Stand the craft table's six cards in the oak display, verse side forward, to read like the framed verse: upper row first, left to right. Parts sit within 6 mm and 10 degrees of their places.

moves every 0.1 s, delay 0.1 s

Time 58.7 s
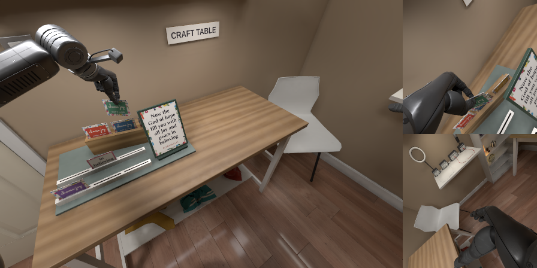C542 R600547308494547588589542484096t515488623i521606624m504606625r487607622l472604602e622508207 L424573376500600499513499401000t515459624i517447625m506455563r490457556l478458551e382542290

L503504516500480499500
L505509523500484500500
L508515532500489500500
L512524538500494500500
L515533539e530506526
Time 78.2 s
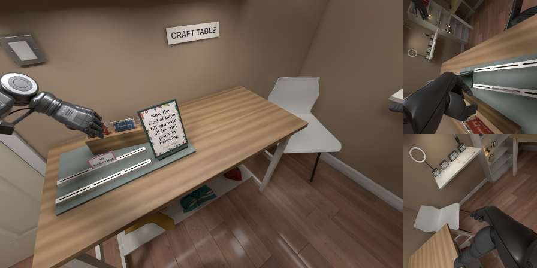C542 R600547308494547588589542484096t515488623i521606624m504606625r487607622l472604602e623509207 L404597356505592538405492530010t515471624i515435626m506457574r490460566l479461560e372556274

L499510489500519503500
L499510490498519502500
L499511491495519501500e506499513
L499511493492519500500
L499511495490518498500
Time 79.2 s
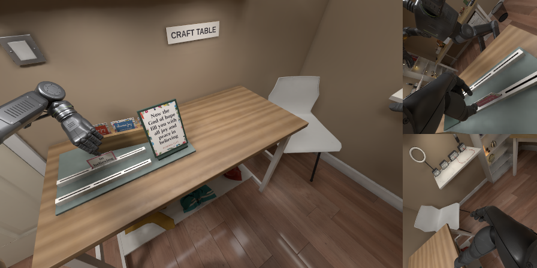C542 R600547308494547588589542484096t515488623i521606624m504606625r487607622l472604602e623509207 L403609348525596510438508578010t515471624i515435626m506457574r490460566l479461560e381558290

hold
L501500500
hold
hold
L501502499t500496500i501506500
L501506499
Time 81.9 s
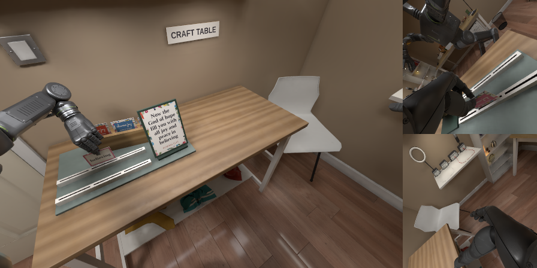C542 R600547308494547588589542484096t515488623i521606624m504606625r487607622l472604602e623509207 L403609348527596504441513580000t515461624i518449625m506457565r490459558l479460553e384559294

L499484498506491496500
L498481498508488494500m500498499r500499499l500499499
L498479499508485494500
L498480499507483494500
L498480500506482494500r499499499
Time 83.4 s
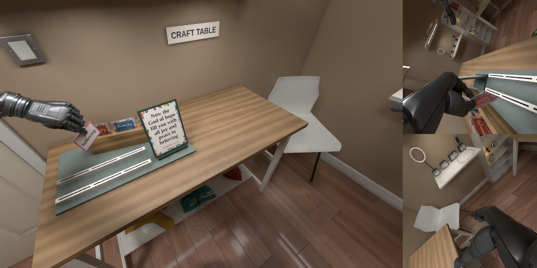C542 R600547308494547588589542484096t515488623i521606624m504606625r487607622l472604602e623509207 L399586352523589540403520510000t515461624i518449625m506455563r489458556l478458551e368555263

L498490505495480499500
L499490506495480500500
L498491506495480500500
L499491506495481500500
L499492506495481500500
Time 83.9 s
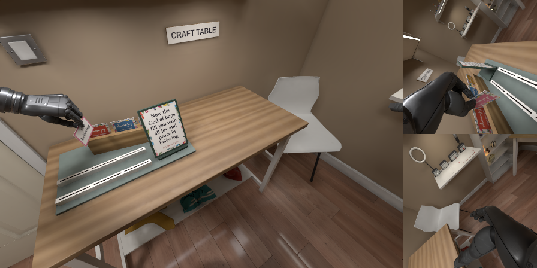C542 R600547308494547588589542484096t515488623i521606624m504606625r487607622l472604602e623509207 L398582355510592538406521475000t516461624i518450625m506455563r490457556l478458551e367554258

L499493506496480500500
L498493506496480501500
L498493506496480501500
L499493507496480501500
L499494507497480500500
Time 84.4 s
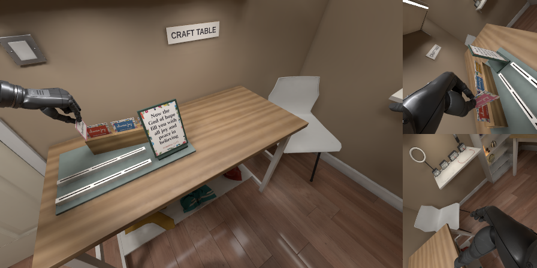C542 R600547308494547588589542484096t515488623i521606624m504606625r487607622l472604602e623509207 L396579357498595531420517442000t516461624i518450625m506455563r490457556l478458551e367553257

L498494507497480500500
L498495507497480501500
L498495508497480501500
L498495508498480501500
L498496508498480501500
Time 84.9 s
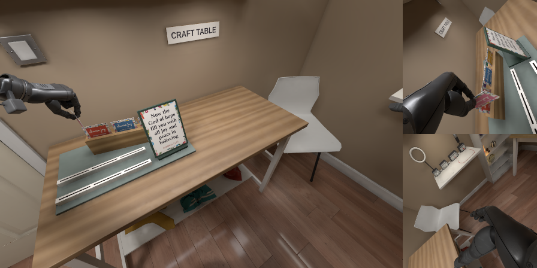C542 R600547308494547588589542484096t515488623i521606624m504606625r487607622l472604602e623509207 L394576361487596523445513417000t516461624i518450625m506455563r490457556l478458551e367553259

L498497508498480501500
L497497508498479500500
L497497508499479500500
L497497509499480501500
L497497509499480501500e505499517
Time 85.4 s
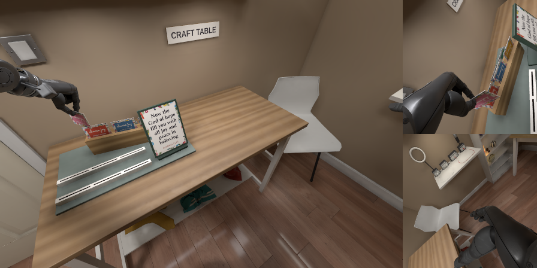C542 R600547308494547588589542484096t515488623i521606624m504606625r487607622l472604602e623509207 L392575364480597515474510404000t516461624i518450625m506455563r490457556l478458551e369554265

L497498509499480500500e505498517
L496499509500480500500e506498519
L496501510500480501500e508500520
L496500511500480501500e509499521
L496500511499480500500
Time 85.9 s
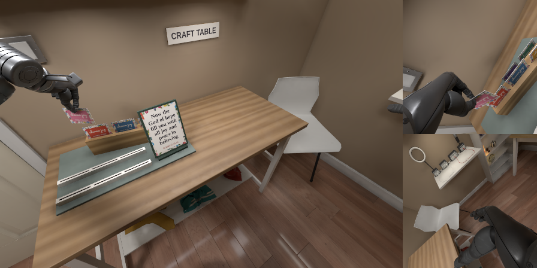C542 R600547308494547588589542484096t515488623i521606624m504606625r487607622l472604602e623509207 L389575368476597505513508401000t516461624i518450625m506455563r490457556l478458551e372554274

L495502511499480500500
L495506514499480500500
L493516521500486501500
L491527528500492501500
L494540527
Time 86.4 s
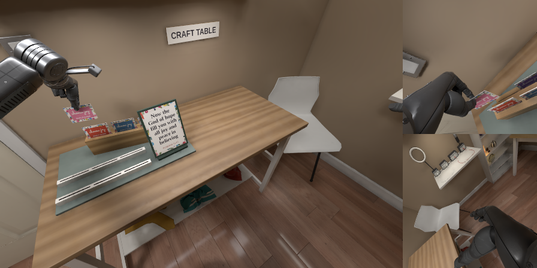C542 R600547308494547588589542484096t515488623i521606624m504606625r487607622l472604602e622509207 L386578375476597496544507410000t516461624i518450625m506455563r490457556l478458551e378554285

L500548521
L507550511
L511545504
L511535499
L510525497
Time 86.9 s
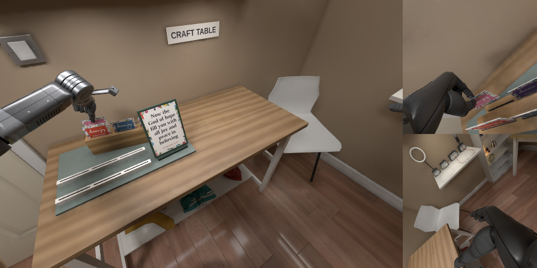C542 R600547308494547588589542484096t515488623i521606624m504606625r487607622l472604602e623509207 L386601384476597495547507412000t516461624i518450625m506455563r490457556l478458551e382560290

L506512497
hold
hold
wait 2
L501500499500501500500
L502501499500502500500
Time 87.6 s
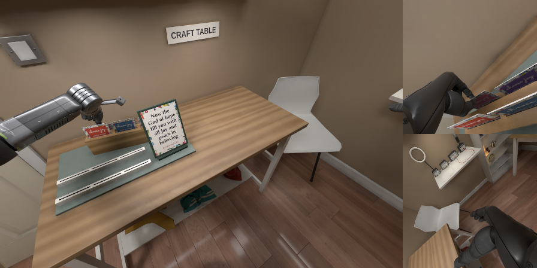C542 R600547308494547588589542484096t515488623i521606624m504606625r487607622l472604602e622509207 L389608383476597495546507412000t516461624i518450625m506455563r490457556l478458551e382562290

hold
L501501500
L501502500
L501503499
L501504499
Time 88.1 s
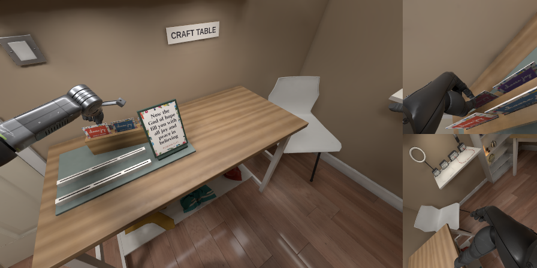C542 R600547308494547588589542484096t515488623i521606624m504606625r487607622l472604602e622509207 L389609383476597496545507411000t516461624i518450625m506455563r490457556l478458551e381562290

L500504499
L500504500e500497500
L500503500
hold
L501500499
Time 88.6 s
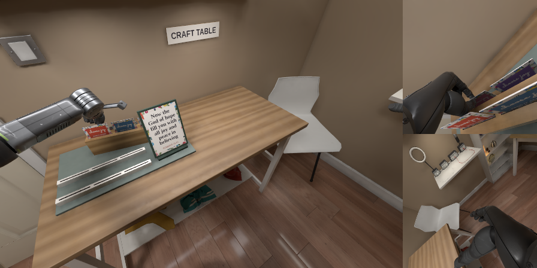C542 R600547308494547588589542484096t515488623i521606624m504606625r487607622l472604602e623509207 L389612383476597496545507411000t516461624i518450625m506455563r490457556l478458551e381562290

hold
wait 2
Lt501495499i500505498
L500498500t499500500i500501500
Lt500501500i500499500
Lt500501500i500498500
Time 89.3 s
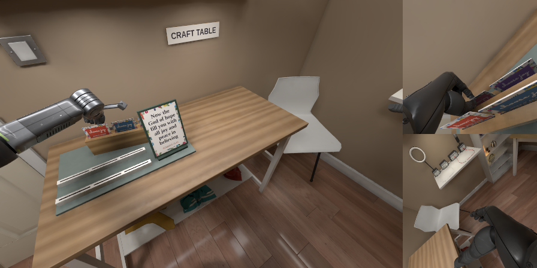C542 R600547308494547588589542484096t515488623i521606624m504606625r487607622l472604602e623509207 L389612383476597496545507411000t515462624i517449625m506455563r490457556l478458551e381562290

L501498500t501502500i500498500
L500498501t501503500i500497500
L500495503t500508500i499489500m500502503r500502503l500501503
L499491504i498489500m500501504r500503504
L500486503m500501507r500502507l501502506
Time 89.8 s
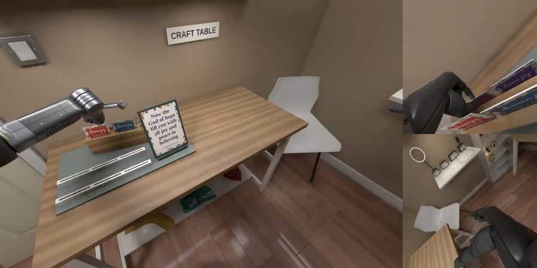C542 R600547308494547588589542484096t515488623i521606624m504606625r487607622l472604602e623509207 L389611384476597496545507411002t516466624i517444625m506455563r490457557l478459552e382562291

L499482502m500500504
L496479501r500500504l500500503
L492476499m500500502l500500502
L488470495r500500502
L486465490m500500502r500500502
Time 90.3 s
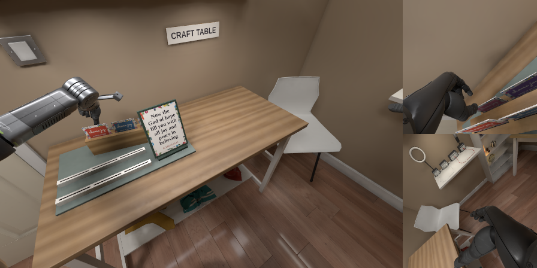C542 R600547308494547588589542484096t515488623i521606624m504606625r487607622l472604602e622509207 L387602385476597496545507411010t515471624i515435625m506456569r490460564l478460558e382560291

L486460481m500500502l501500501
L487460472m500500502
L491464463m500500502
L494471456m500500502
L498480455
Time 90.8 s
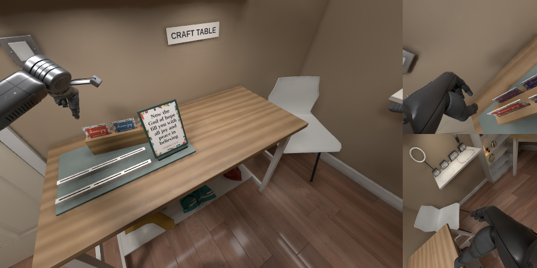C542 R600547308494547588589542484096t515488623i521606624m504606625r487607622l472604602e623509207 L380584374476597496545508411010t515471624i515435625m507457573r490460566l479461559e376556282

L501488458
L503496467
L503501476
L502502488
hold
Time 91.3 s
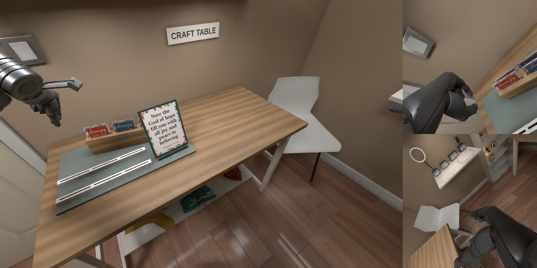C542 R600547308494547588589542484096t515488623i521606624m504606625r487607622l472604602e623509207 L380579356475597496545508411010t515471624i515436625m507457574r490460566l479461559e369554267

hold
hold
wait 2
L501500500
hold
hold
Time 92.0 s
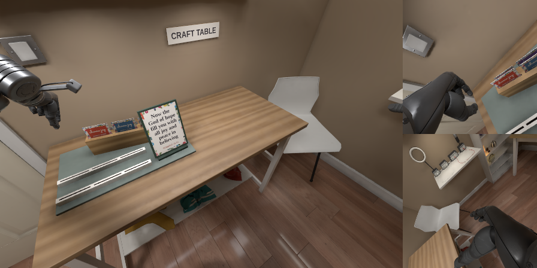C542 R600547308494547588589542484096t515488623i521606624m504606625r487607622l472604602e623509207 L380579355476597496545507411010t515471624i515436625m507457574r490460566l479461559e369554266

L501499501
hold
hold
hold
hold
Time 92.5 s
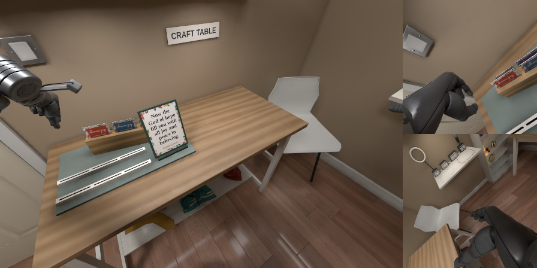C542 R600547308494547588589542484096t515488623i521606624m504606625r487607622l472604602e623509207 L380580355476597496545507411010t515471624i515436625m507457574r490460566l479461559e369554267

hold
hold
hold
hold
hold
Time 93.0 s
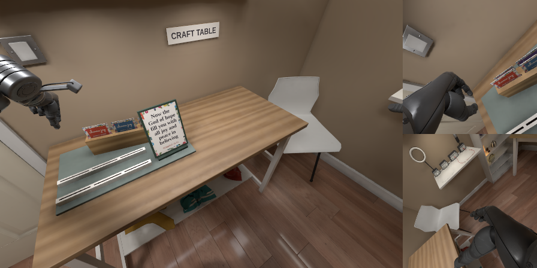C542 R600547308494547588589542484096t515488623i521606624m504606625r487607622l472604602e623509207 L380580355476597496545507411010t515471624i515436625m507457574r490460566l479461559e369554267

done
